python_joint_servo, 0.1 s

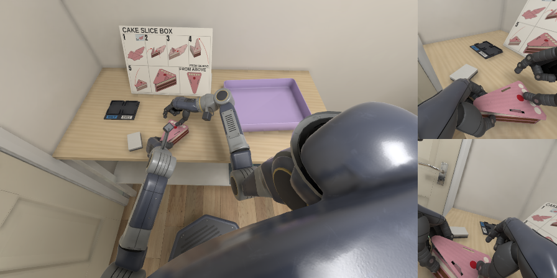R joints 8 21 10 79 63 -77 -55, 548 -126 82, 15 57 -80, 70 51 50, 25, tips 14 20 124, 15 75 125, 6 43 74, -9 41 66, -21 39 59. L joints -33 12 -13 91 -28 -67 99, 484 -70 33, 31 -54 -79, -80 -59 9, 18, tips 15 -33 124, 21 -67 125, 4 -65 125, -13 -62 122, -28 -64 109. Torso joints 586. Base. Camera 92 -36 633, 46 -27 -85, -51 -86 0
right.servo_j([0.145, 0.364, 0.173, 1.377, 1.107, -1.351, -0.959])
right.gripper.move(0.025)
right.move_thumb(0.014, 0.020, 0.124)
right.move_index(0.015, 0.075, 0.125)
right.move_middle(0.006, 0.043, 0.074)
right.move_ring(-0.009, 0.041, 0.066)
right.move_little(-0.021, 0.039, 0.059)
left.servo_j([-0.571, 0.213, -0.220, 1.593, -0.490, -1.166, 1.736])
left.gripper.move(0.018)
left.move_thumb(0.015, -0.033, 0.124)
left.move_index(0.021, -0.067, 0.125)
left.move_middle(0.004, -0.065, 0.125)
left.move_ring(-0.013, -0.062, 0.122)
left.move_little(-0.028, -0.064, 0.109)
torso.move(0.586)
base.move(0.000, 0.000, 0.000)

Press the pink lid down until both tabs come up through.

right.servo_j([0.141, 0.360, 0.172, 1.373, 1.109, -1.346, -0.962])
right.gripper.move(0.029)
right.move_thumb(0.016, 0.015, 0.125)
left.servo_j([-0.568, 0.213, -0.219, 1.595, -0.487, -1.166, 1.733])
left.gripper.move(0.020)
left.move_thumb(0.015, -0.032, 0.124)
left.move_index(0.021, -0.069, 0.125)
left.move_middle(0.004, -0.067, 0.125)
left.move_ring(-0.013, -0.064, 0.122)
left.move_little(-0.028, -0.066, 0.109)
